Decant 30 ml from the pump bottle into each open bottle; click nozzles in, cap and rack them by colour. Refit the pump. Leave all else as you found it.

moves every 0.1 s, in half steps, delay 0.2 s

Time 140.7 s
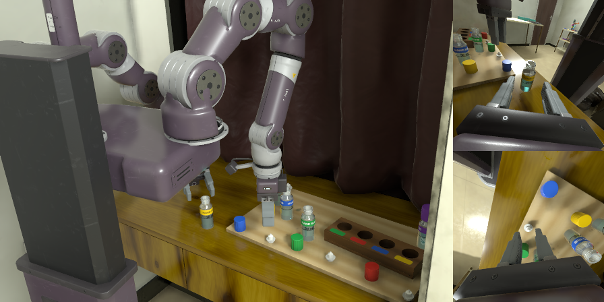C524 R515674519500600500507500600029e529550532 L470674557526526407404500474056e432601582

hold
hold
hold
R501514497500500500494 L502500487
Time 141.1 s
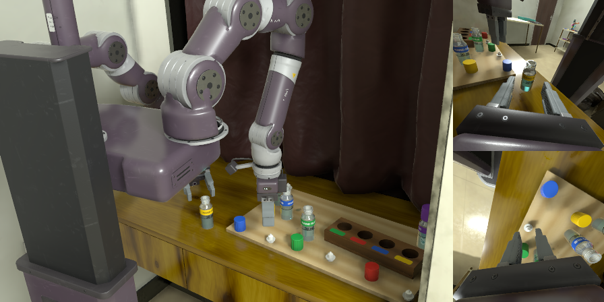C524 R515674519500600500507500600029e529550532 L470674557526526407404500473056e432602582

R503530498500500500489 L505504474
R503542498 L508508460
R503544498 L509510450500500500493
R501538497 L511512449
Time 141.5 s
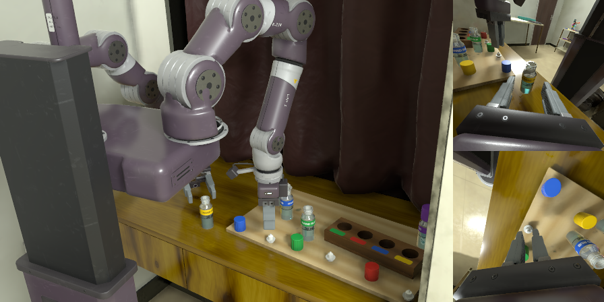C524 R515678519500600500507500600018e530553532 L471675553526526407404500473056e433601581

R499528498 L512510453500500500493
R497516499 L508508463
L504506472
L502502485
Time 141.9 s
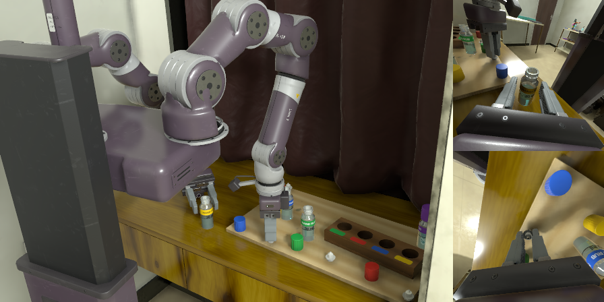C524 R516686519500600500507501600018e531562532 L474678542525526407404500474047e437601575

L499500494
hold
R500498500500500500491 L497498499500500500485
hold
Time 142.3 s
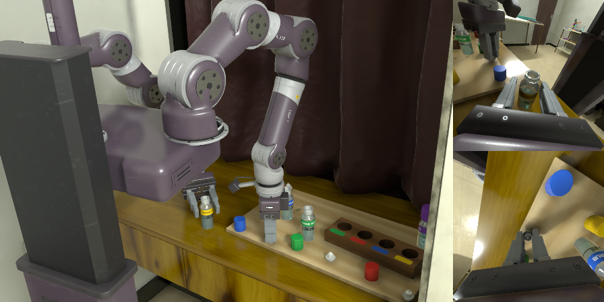C524 R516686519500600500507500600018e531563532 L474679540525526407404500474047e438602574

R497498499502500499497
hold
R497498499500500500500
L497498499500500500497
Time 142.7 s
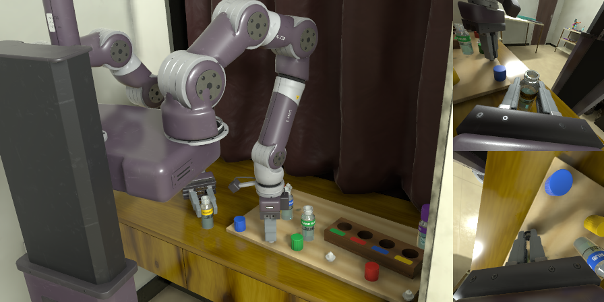C524 R516686519500600500507500600012e531563532 L475678540525526407404500474034e438602574

hold
hold
R497482499500498500500
R497466502500492500500
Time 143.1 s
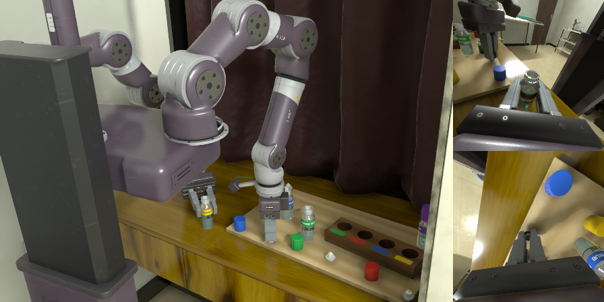C524 R516686519500600500507500600012e531563532 L474678540525526407404500474033e438602574

R495462510500472500500
R491470520500448500500
R487476529500426500500
R484478535500412500500
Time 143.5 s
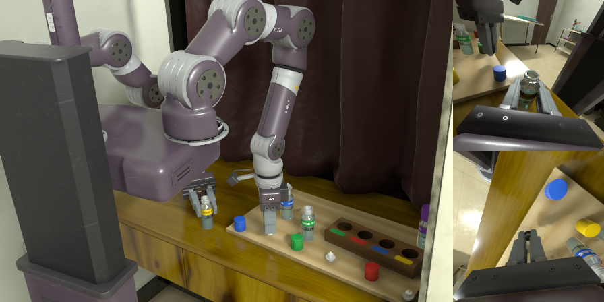C524 R515680521500600500487500599012e528555534 L474678540525526407404500474033e438602574

R483478538501402502500
R482478539501398502500
R483478541501396502500
R482478539500396500500
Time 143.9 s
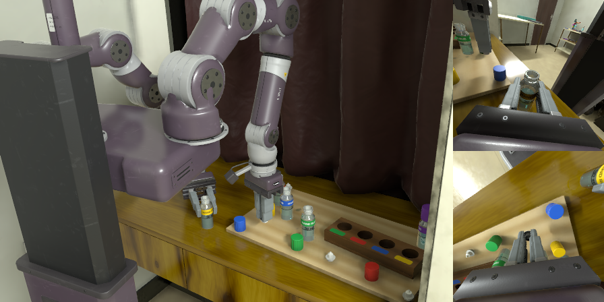C524 R512675529500600500427500568012e520550540 L474678540525526407404500474033e438602574

R478476537500396500500
R471476534501396502500
R460476527501396502500
R447478520501396502500
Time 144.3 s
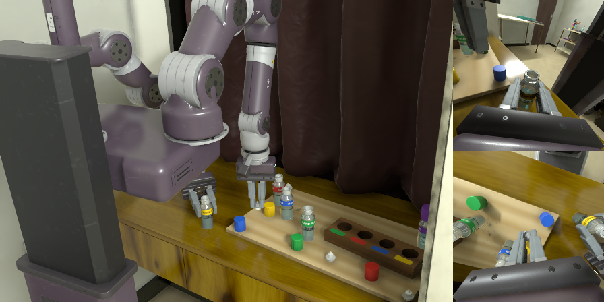C524 R507671538500600500400500499012e511544545 L474678540525526407404500474033e438602574

R437478515501396502500
R432478511501398502500e428480525 Le501500502
R429476510501398502500
R429478510501396502500
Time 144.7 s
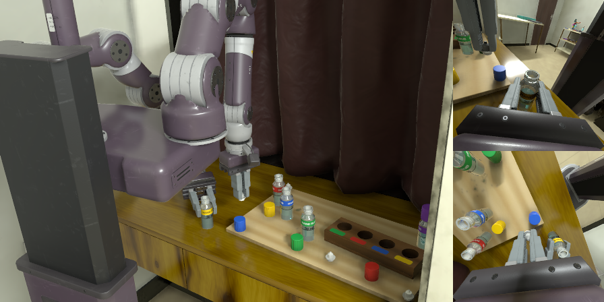C524 R494666542500600500428500431012e497540550 L474678540525526407404500474033e438601574

R433478510501400502500
R437480508500406500500
R446482507500420500500
R457488507501436502500
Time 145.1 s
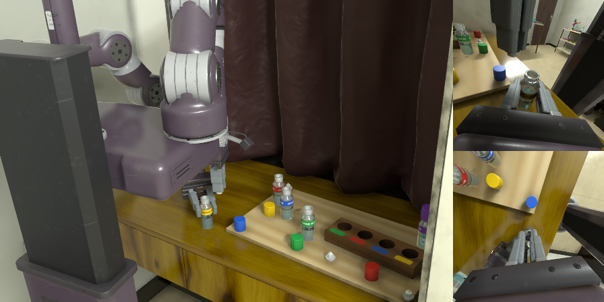C524 R482662544501600500484500401012e484536551 L474678540525526407404500474033e438601574

R473504505499460503500
R487518501499478503500
R495516499
hold
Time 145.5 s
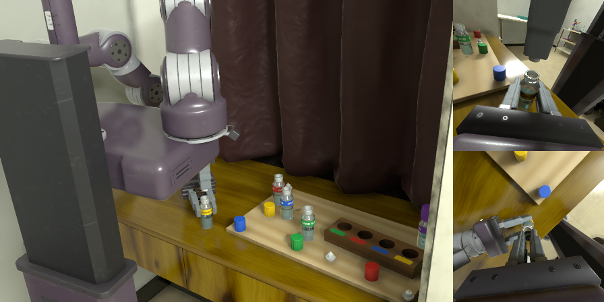C524 R474662545500600500525499403012e473534550 L474678540525526407404500474033e438601575

hold
hold
R498500501
R498504501
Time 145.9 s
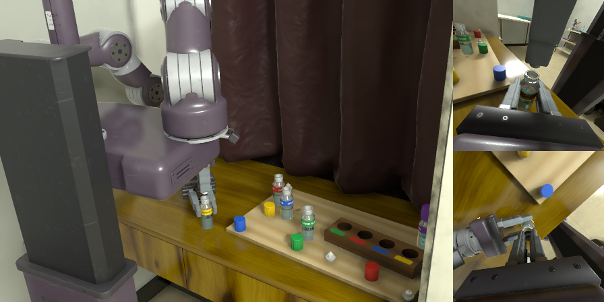C524 R473663545500600500527500404012e473536551 L474678540525526407404500474033e438601575

R498510501
R497516499
R499520498
R501520497
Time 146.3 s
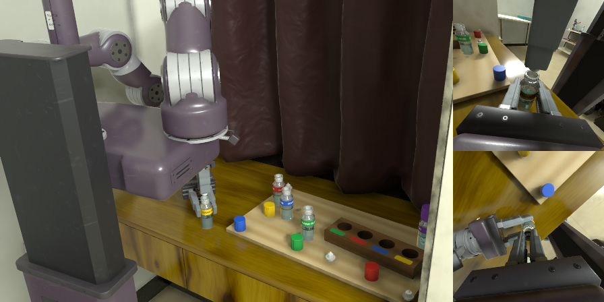C524 R473665545500600500527500404012e473538552 L474678540525526407404500474033e438601575

R499518498
R499518498
R499520498
R499524498
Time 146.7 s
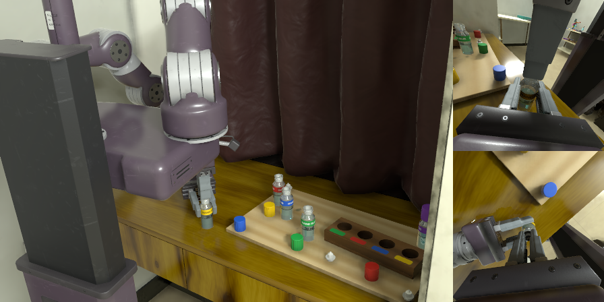C524 R473668545500600500526500404012e473542554 L474679540525526407404500474033e438601575

R499524498
hold
hold
hold
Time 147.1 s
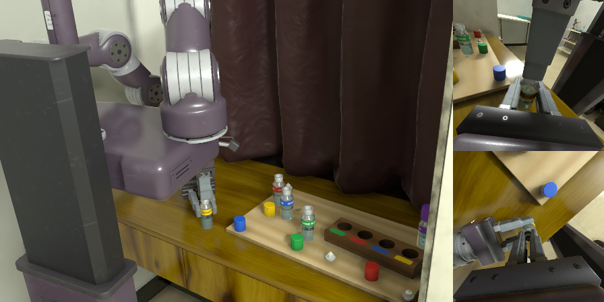C524 R473669545500600500526500404012e473543554 L474679540525526407404500474033e438602575

R499516498
R499508498
R499500498
R499494498
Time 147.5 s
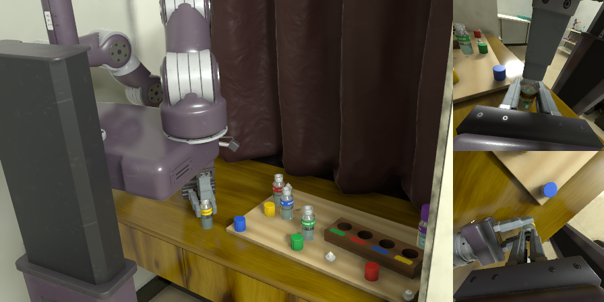C524 R473669545500600500526500404012e473543554 L474679540525526407404500474033e438602575

hold
hold
hold
R499496498
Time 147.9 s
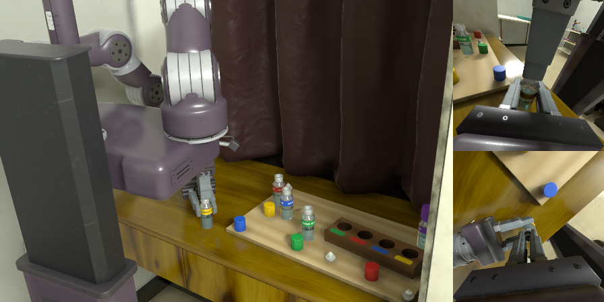C524 R473669545500600500526500404012e473542554 L474678541525526407404500474033e438601575

R499496498500500500511
hold
hold
hold
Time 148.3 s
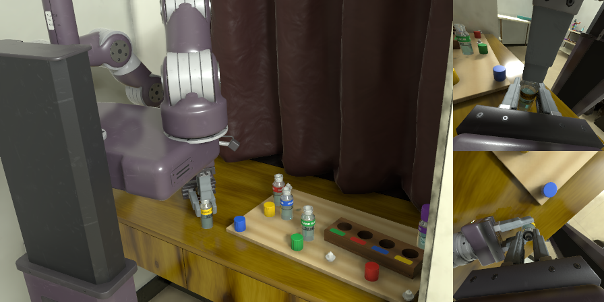C524 R473668545500600500526500404023e473542554 L474678540525526407404500474033e438601575

R499496498
R502480499
R506466499500504500504
R527470502500520500500
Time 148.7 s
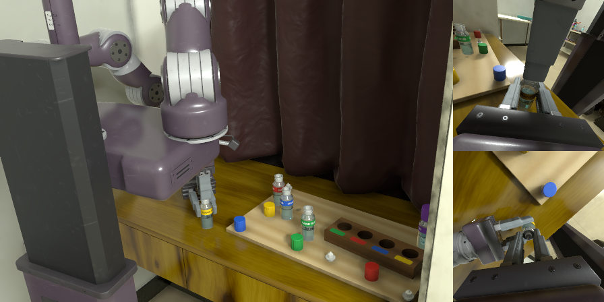C524 R473667545500600500526500404023e472541553 L474678540525526407404500474033e438601575

R555486506500538500507
R585508514500556500500
R605526516499568498506
R614536515499574498500
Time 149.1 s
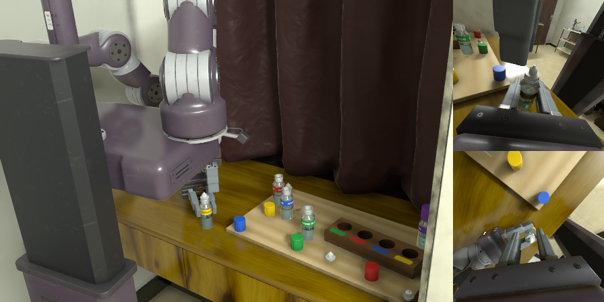C524 R481663546499600500508500400034e480536551 L474678540525526407404500474033e438601575

R613536516501576497504
R597530514501566497500
R579522511501554497500
R556516508501538497500
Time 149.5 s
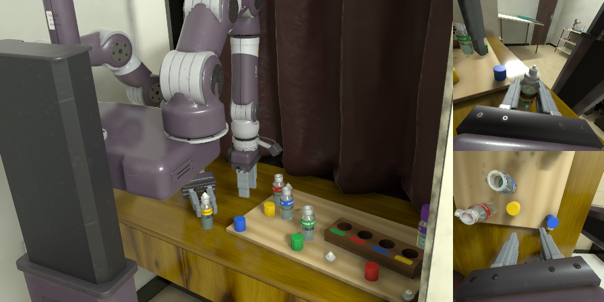C524 R505670550499600500456499410044e503542550 L474678541525526407404500474033e438601575

R536512506501524497500
R515506502500512500500
R503500501500506500503
R497498499
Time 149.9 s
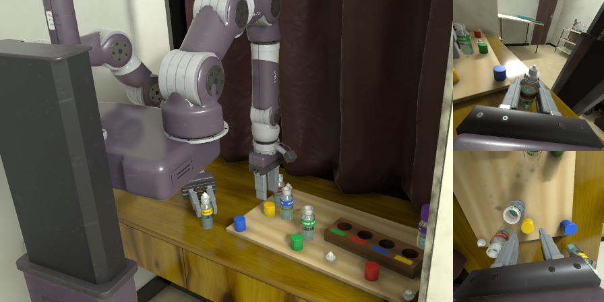C524 R516673552500600500436500423044e513546547 L474678540525526407404500474033e438601575

hold
hold
hold
R500514500500498500496
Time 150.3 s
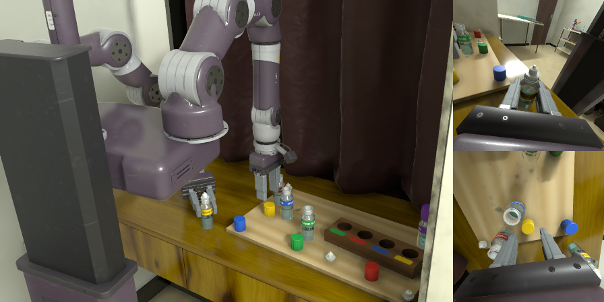C524 R516673552500600500435500424047e514546547 L474678540525526407404500474033e438601575

R502530499500500500494
R501540497
R501540497502500499500
R499536498
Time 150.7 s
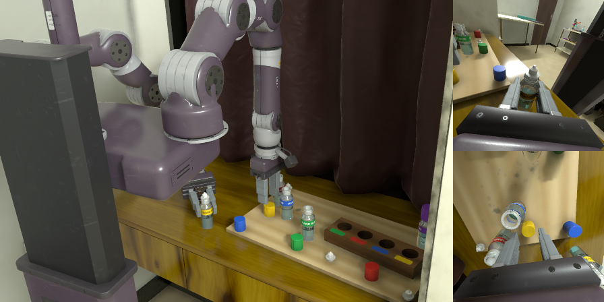C524 R517679552500600499435499424041e515552548 L474678540525526407404500474033e438601575

R499528498
R499516498
R499504498500500500484
hold
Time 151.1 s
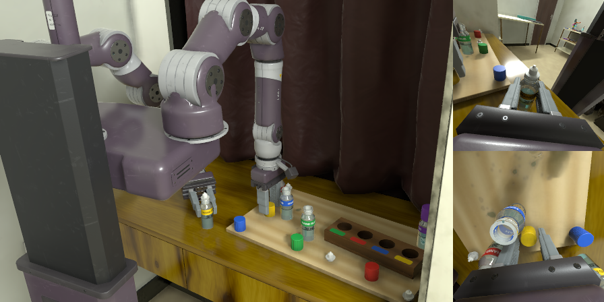C524 R517685551500600500435500424041e515558548 L474678540525526407404500474033e438601575

hold
hold
R497496499500500500495
R497482499500498500500
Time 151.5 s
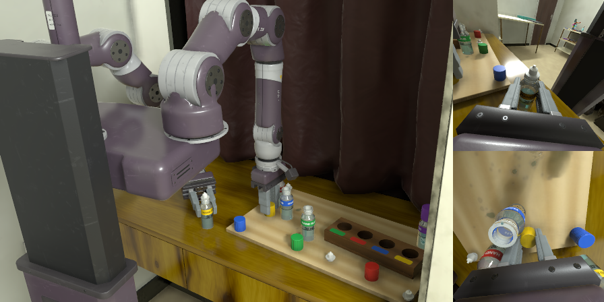C524 R517685551500600500435500424029e516558549 L474678540525526407404500474033e438601575

R495468499500494500500
R484462496500480500500
R469462495500460500500
R454466493500440500500
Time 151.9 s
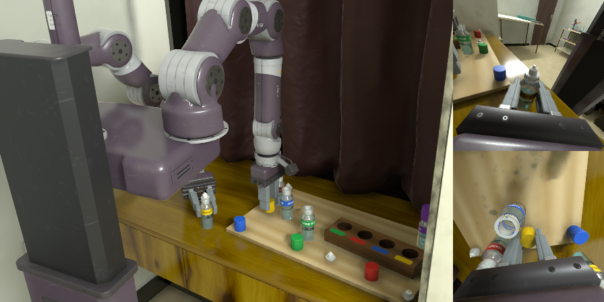C524 R516681551500600500438500422029e515555548 L474678540525526407404500474033e438601575

R443470490500424500500
R435470490500412500500
R430468489501406502500
R428466490501404502500
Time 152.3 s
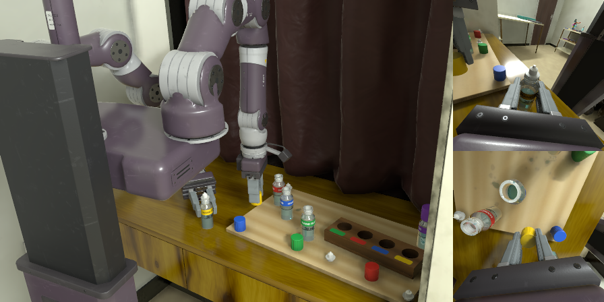C524 R506674550501600500480500402029e507548549 L474678540525526407404500474033e438601575

R427466488499402503500
R428466490498402501500
R428468490498404501500
R433470489499408503500
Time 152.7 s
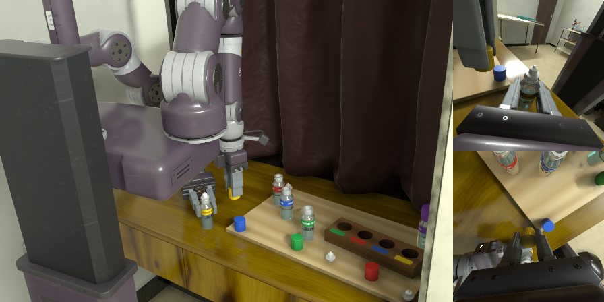C524 R489666548501600500556500417029e490539551 L474678540525526407404500474033e438601575

R438472491499416503500
R448476492501430502500
R459486494501444502500
R475506497499464503500
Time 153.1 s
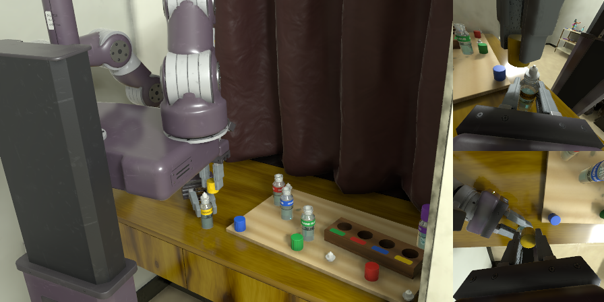C524 R477661546501600500591499459029e479535550 L474678540525526407404500474033e438601575

R489520497498482501500
R496518498500494500500
hold
hold
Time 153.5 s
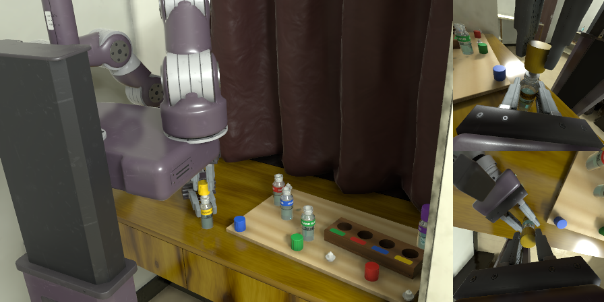C524 R473663546500600500598500481029e472536550 L474678541525526407404500474033e438601575

hold
hold
R501500497
R501502495
